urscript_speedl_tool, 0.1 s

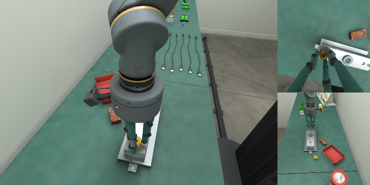R 1 377 234, 0 100 0, -71 0 70, 33. Camera 462, 1 66 75, 100 -2 0

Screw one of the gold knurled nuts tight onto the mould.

speedl(in_tool([0.000, 0.000, 0.000, 0.01, 0.05, -2.06]), a=5)
rq_move(180)
